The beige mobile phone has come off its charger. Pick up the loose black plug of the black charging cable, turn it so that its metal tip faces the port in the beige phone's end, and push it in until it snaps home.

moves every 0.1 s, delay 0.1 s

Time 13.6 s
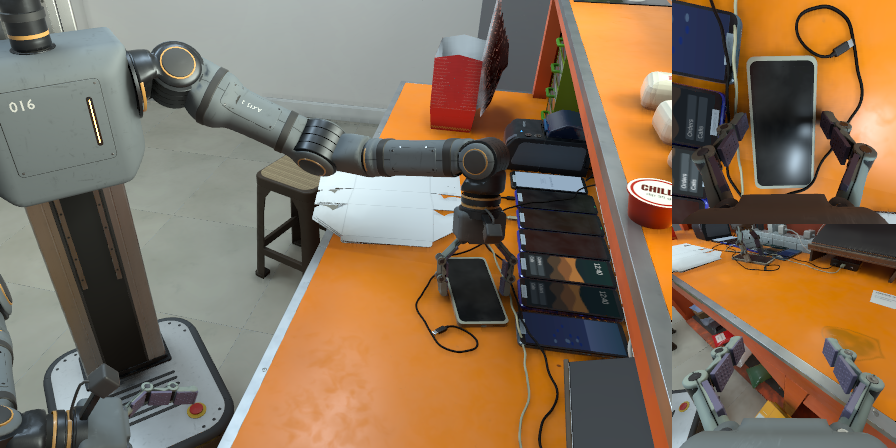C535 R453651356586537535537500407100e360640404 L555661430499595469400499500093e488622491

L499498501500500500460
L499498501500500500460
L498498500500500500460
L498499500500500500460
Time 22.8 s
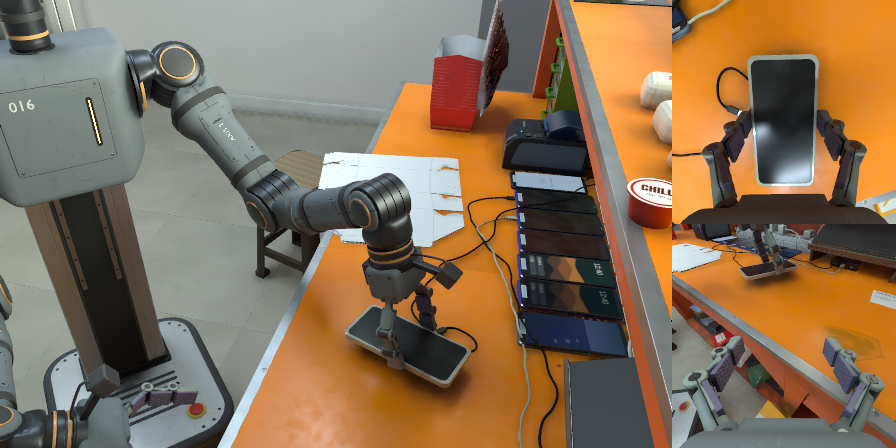C535 R453652356586537535537500407100e360640404 L522655394524595483443499418083e467636465

L474498480500477500500
L474498480500477500500
L473498481500477500500
L473498481500477500500
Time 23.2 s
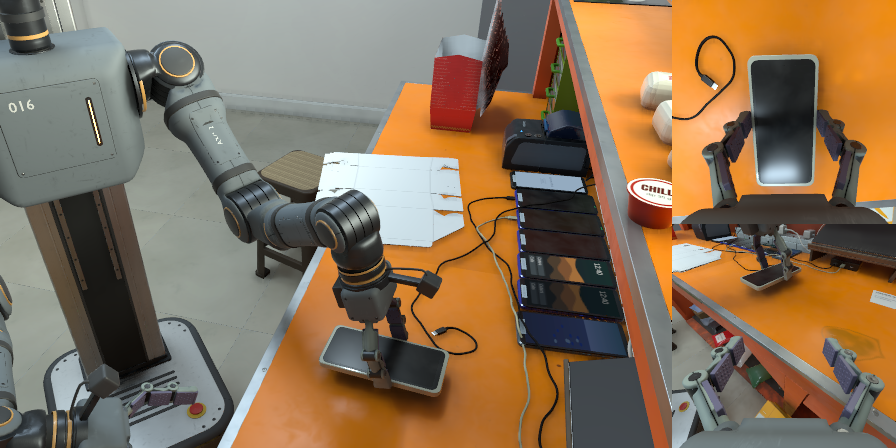C535 R453652356586537535537500407100e360640404 L513655386528595490469500405083e459635456

L473498481500477500500
L474498481500478500500
L474498480500478500500
L474498481500477500500
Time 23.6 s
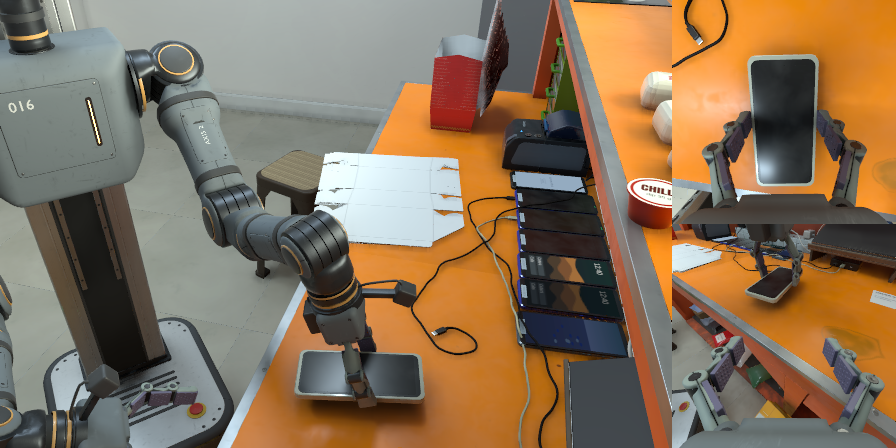C535 R453652356586537535537500407100e360640404 L503655379530595500500500400083e450630445

L474499481500477500500
L476501483499478500500
L482507488499480500500
L488512493499483501500
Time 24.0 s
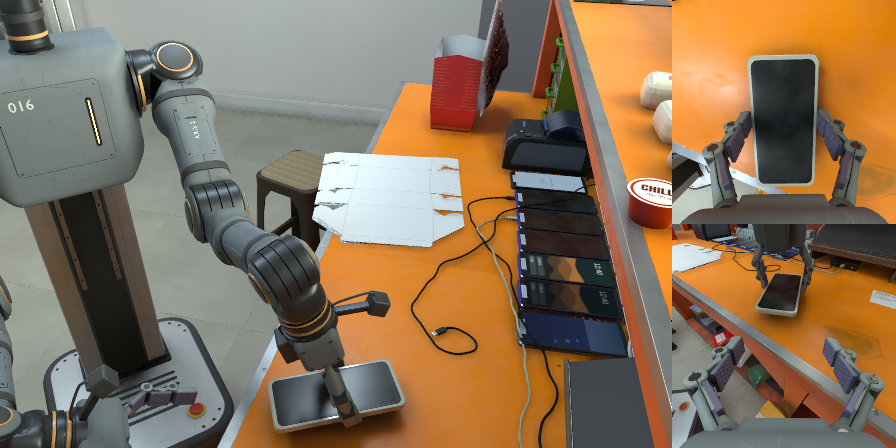C535 R453652355586537535537500407100e360640404 L496655373529595508524500403083e447625440

L494514498500489501500
L497512499500494500516
hold
L499502501499500500500
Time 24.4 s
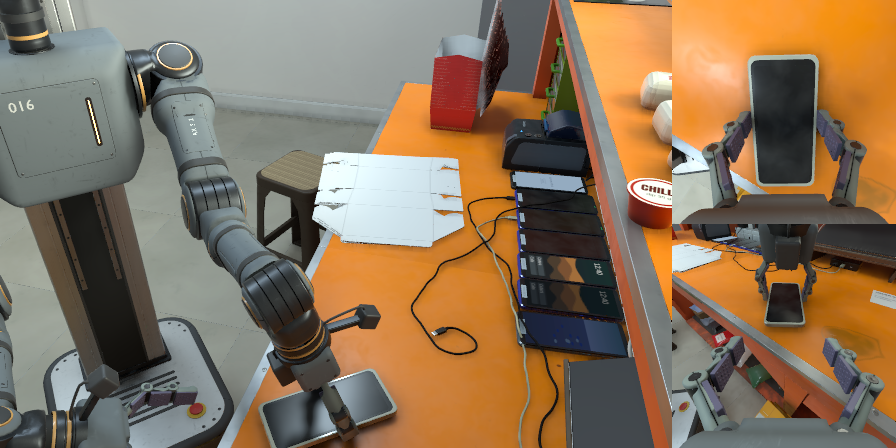C535 R453652355586537535537500407100e360640404 L494661371527595512537501407086e446621438

hold
hold
hold
L499499501
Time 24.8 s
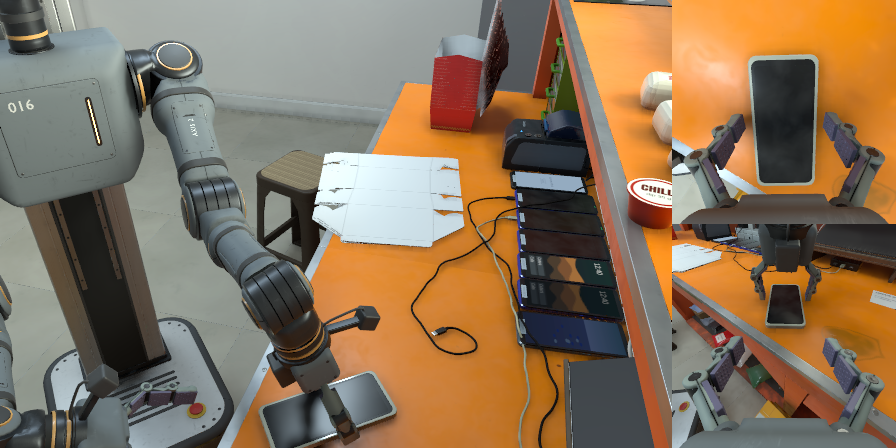C535 R453651356586537535537500407100e360640404 L494661371527596511537500407100e446622438

hold
hold
R504500503 L504490506
R508502505 L511481512499499500500
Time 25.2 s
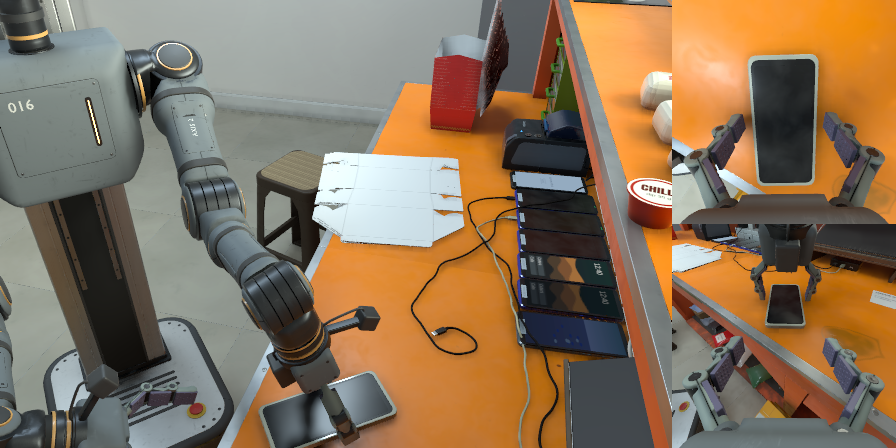C535 R453652356586537535537500407100e360640404 L494661371527596511537500407100e446622438

R514504507 L523476522498498500500
R517505508 L533477531497498501460
R521506509 L540482537497497501460
R523508510 L543486540496497501460
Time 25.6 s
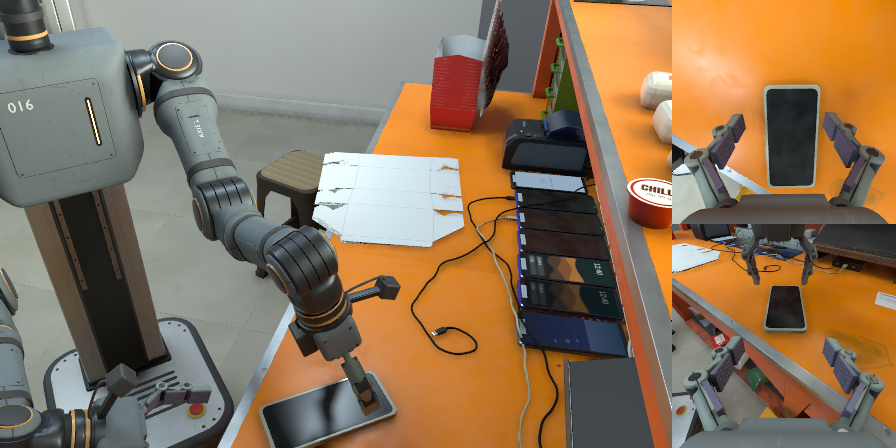C535 R458653358586537535538500407100e362639405 L502653379526596508539497408097e450624441

R525508510 L544490541497497501460
R525508511 L545492541497497501460
R523507510 L545494541497497501460
R520506509 L544496540496496501468
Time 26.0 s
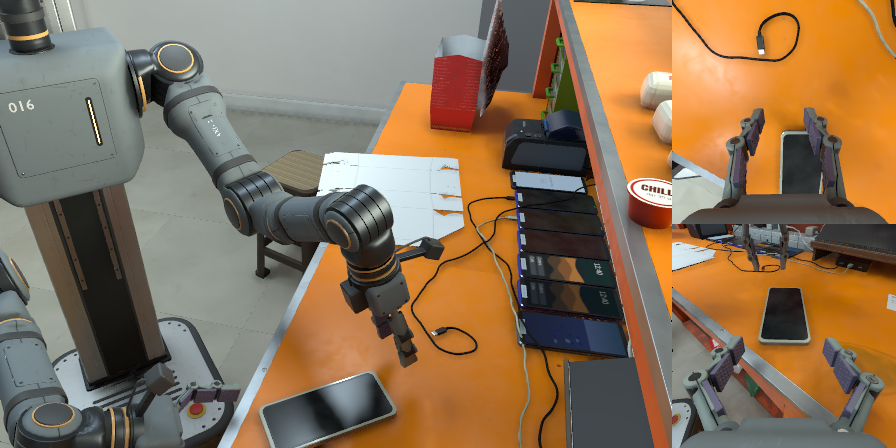C535 R467656361586537535538500407100e367635405 L518650393525597505542494409046e461628450

R516505507 L542499539496496501500
R513504506 L537501535497497500500
R510503505 L529503528498498500500
R507502504 L520505520498499500500
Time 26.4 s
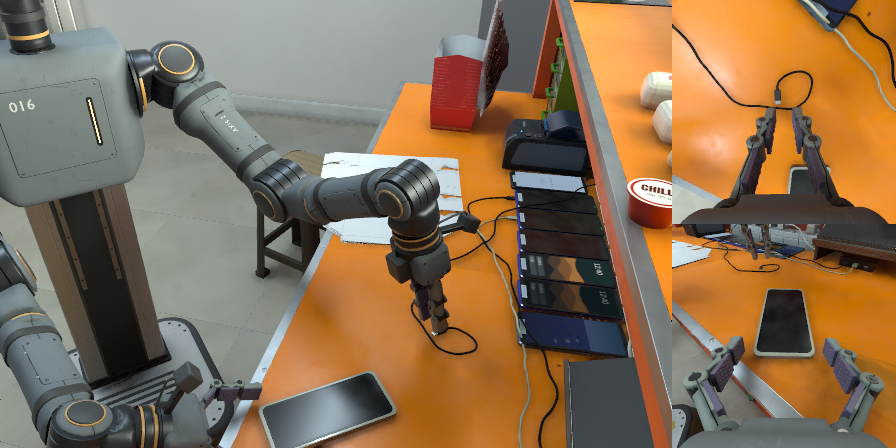C535 R474659363586537535538500407100e371631405 L534651407523597502546490412022e473628463

R504500503 L511503512
hold
R499498501
hold
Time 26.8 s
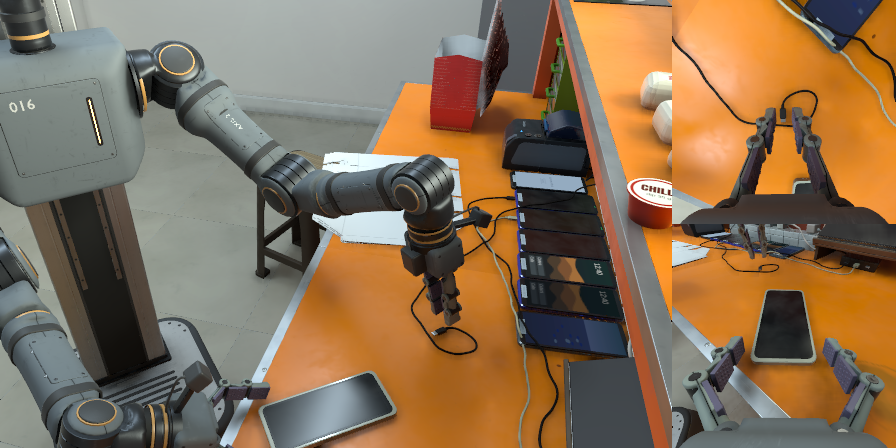C535 R475660364586537535537500407100e372630405 L537652409523597500546490412022e475628466

hold
R500499501 L499508500500499500500
R501500502 L499515499500498500500
R502500502 L499518499
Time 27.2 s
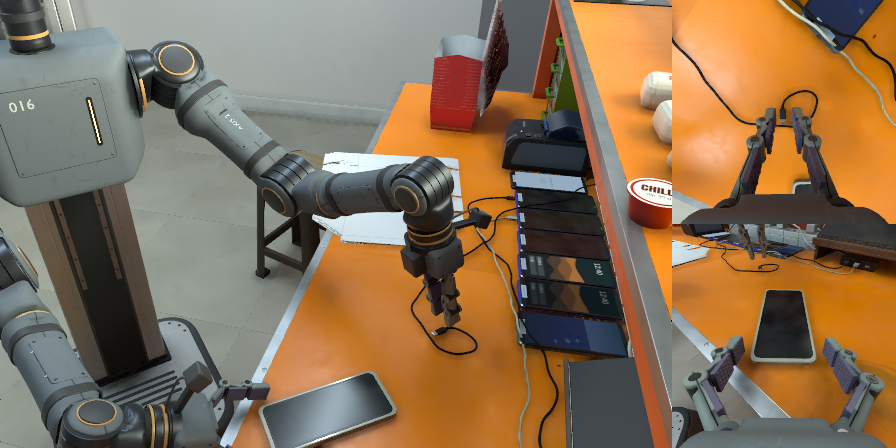C535 R476660364586537535537500407100e372629405 L537654409523597501547490412022e474628466

R501500502 L499514500
R501499502499500500500 L498508501500500499500
R500500503 L498505501
hold
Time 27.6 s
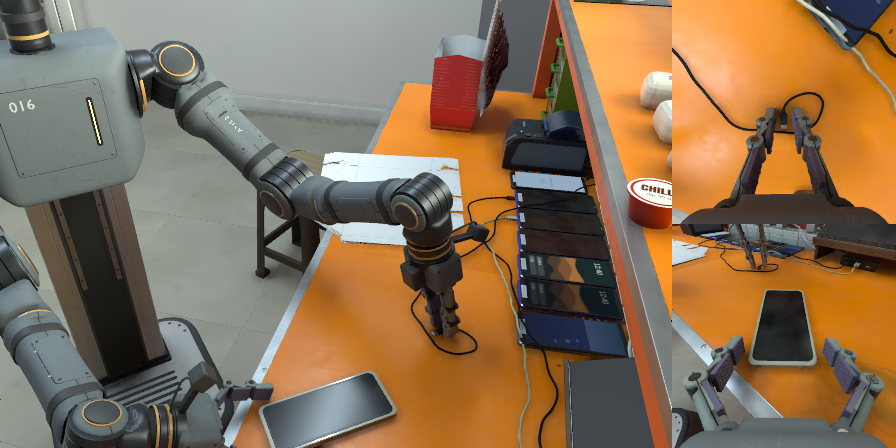C535 R477660364586537534537500407100e373629405 L537658409523597501548490413022e474630467

hold
R499499501
R499499501500500500460 L499500500500500500478
R499498501500500500460
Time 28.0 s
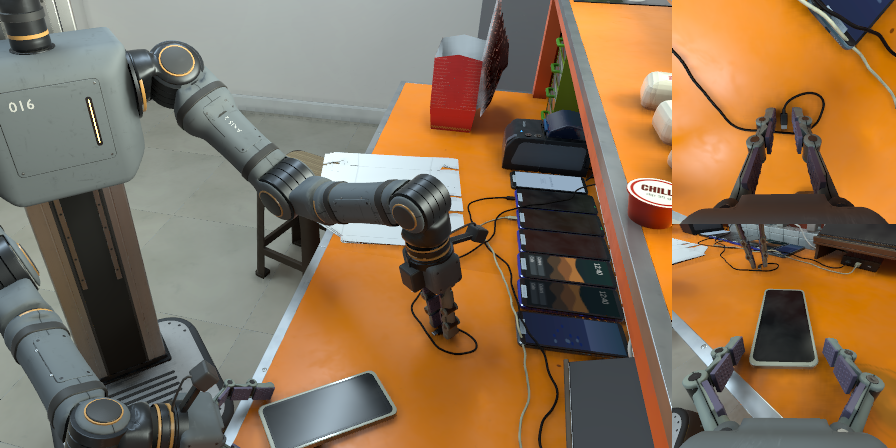C535 R477660364586538534537500407100e373629405 L537659409524597501548490413022e474630467

R498498501500500500460
R498498501500500500460
R498499501500500500460
R498499501500500500490
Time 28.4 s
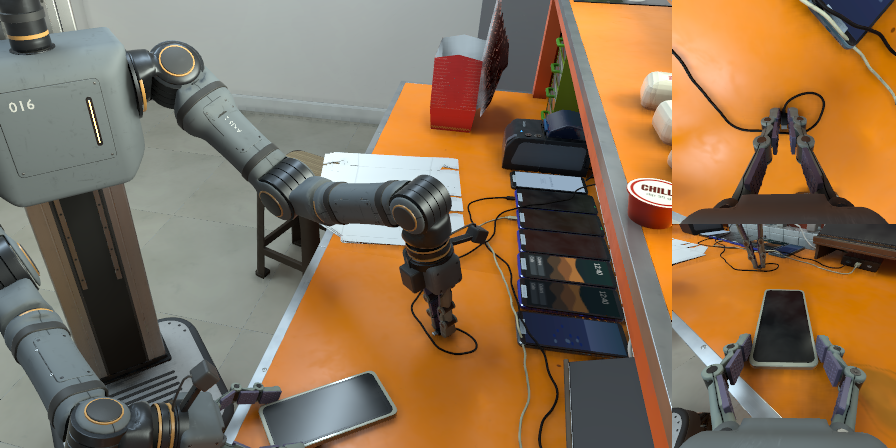C535 R477660364586538534537500407083e373629405 L537659409523597501548490413010e474630467

R498499501500500500490
R498499501500500500490
hold
hold
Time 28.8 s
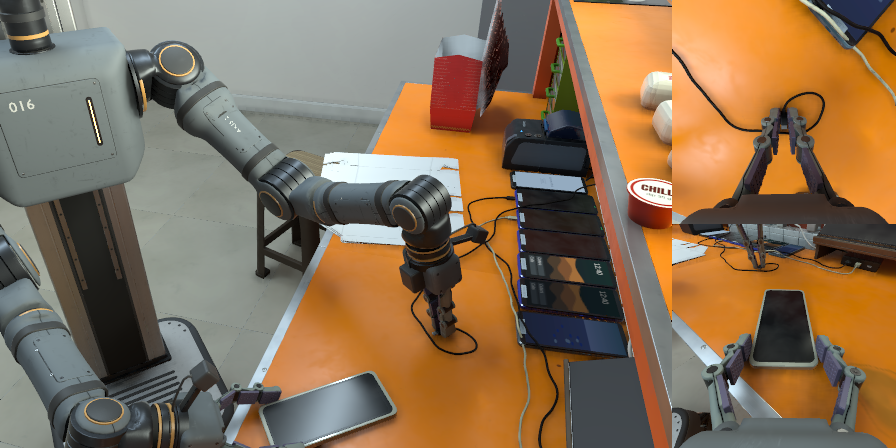C535 R477660364586538534537500407083e373629405 L537659409524597501548490413010e474630467

hold
hold
R498496501 L497493498500501500500
R498494501 L494488493501501501500
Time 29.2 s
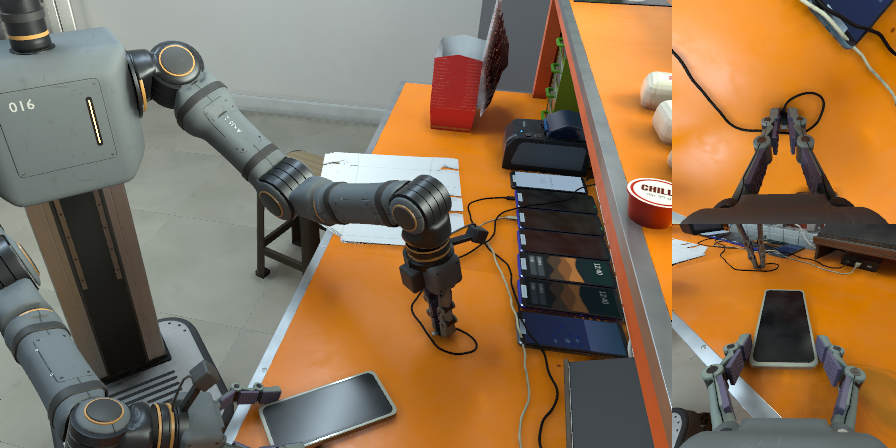C535 R477660364586538534537500407083e373629405 L537659409524597501548490413010e474630467

R498492501 L487487481502503501500
R499490501 L480491470503504501500
L473496459504505501500
L469498453504505501500
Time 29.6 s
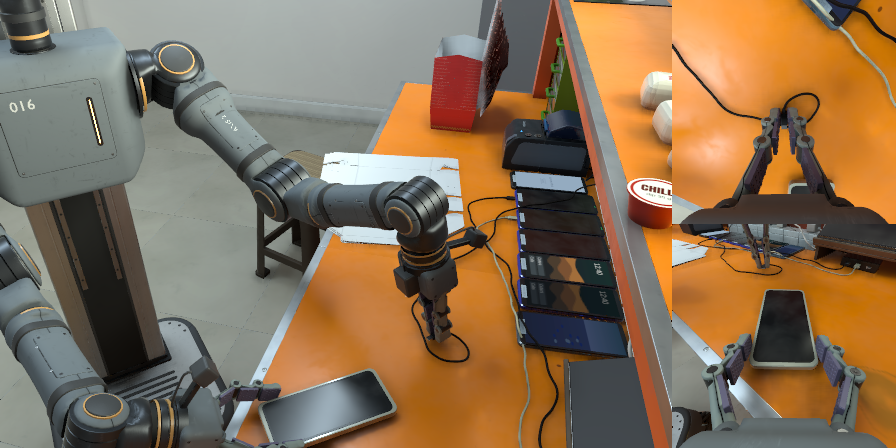C535 R477658364586538534537500407083e373629405 L533656402522598503545493411010e472627461

R498497501 L469499453504506502500
L471498457503505501500
L476498468502504501500
L480498478501503500500
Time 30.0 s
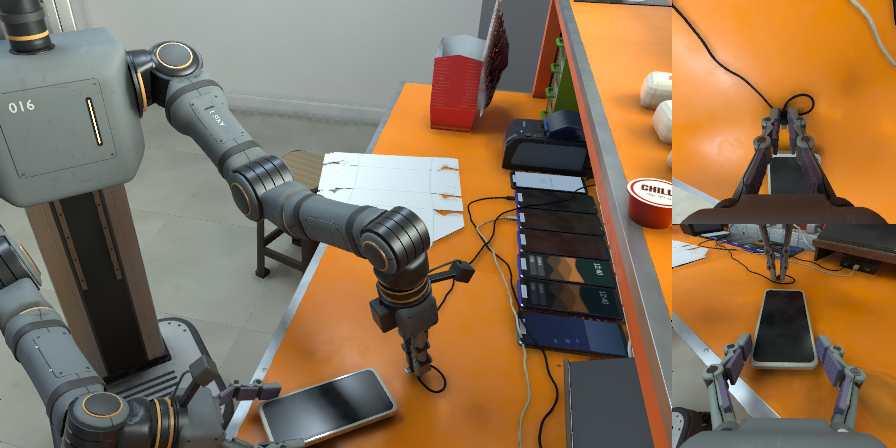C535 R477658364586538534537500407083e373629405 L523656386520598507539499408010e465618448

L484499488
L487500494
L492499498
hold
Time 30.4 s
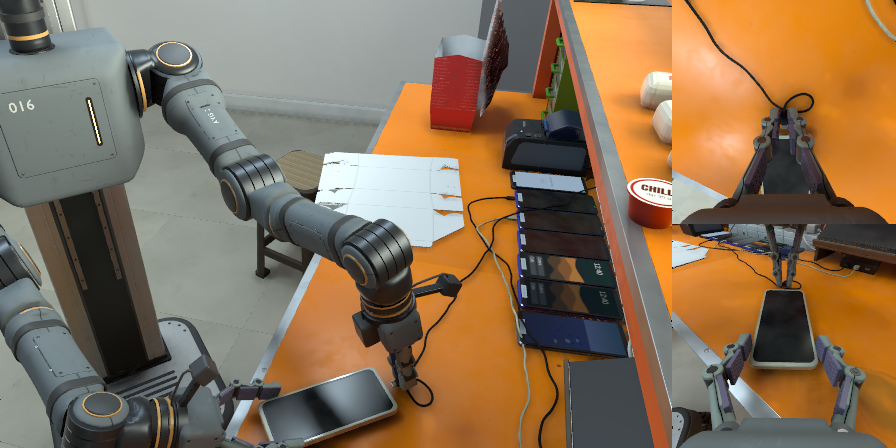C535 R477658364586538534537500407083e373629405 L518656381520598507537499407010e462615444

L498499501500500501500
hold
hold
hold
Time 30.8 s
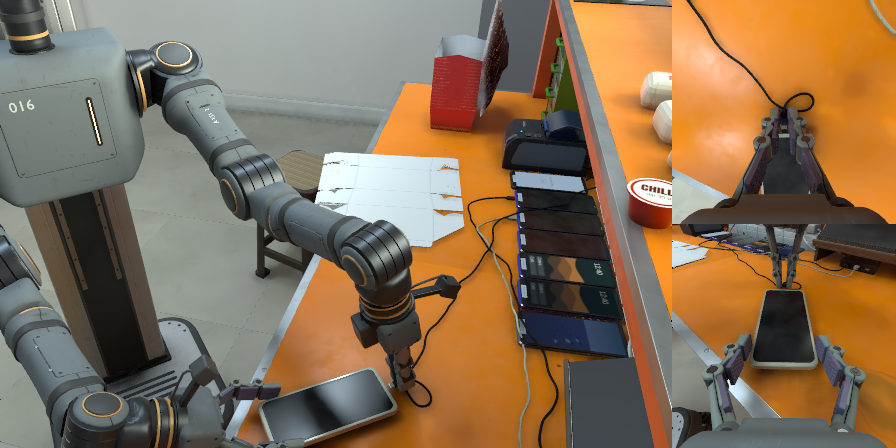C535 R477658364586538534537500407083e373629405 L518656381519598507537500407010e462615443

hold
hold
R498497502
hold
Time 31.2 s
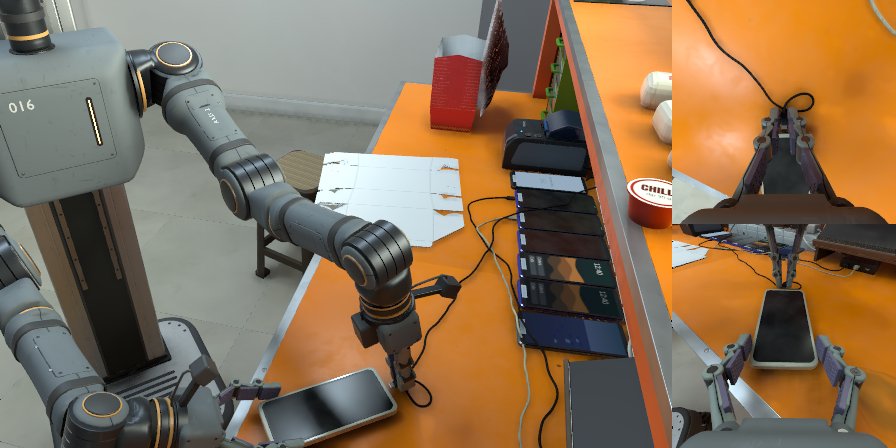C535 R477658364586538534537500407083e373629405 L518656381519598507537500407010e462615443

hold
hold
L496498500
L494499499
